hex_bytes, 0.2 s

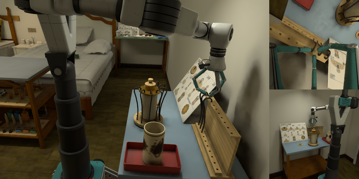R 343 395 775, 0 100 0, 5 0 100, 22, tips 0 -18 168, 16 9 167, -15 9 168. Base. Camera 601, 1 42 91, 100 -2 0

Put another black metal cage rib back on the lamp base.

81E7F68777FD8047B6DF2800800800800800800800800800800800800
